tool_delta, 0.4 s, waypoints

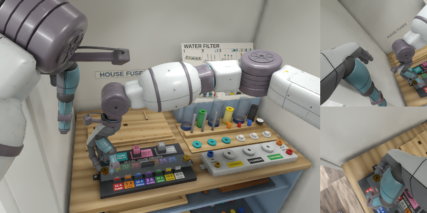R -144 565 505, 27 86 -44, -67 50 55, 39, tips 22 17 145, 22 99 146, 9 54 93. L -192 241 401, -19 96 18, 34 24 -91, 119, tips 22 14 152, 30 -130 154, 6 -130 154. Base. Camera 650, 4 52 85, 100 -7 0

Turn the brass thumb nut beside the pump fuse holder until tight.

R475483506499500500500t500500500i500500500m500500500 L501501499500500500500 B500500500
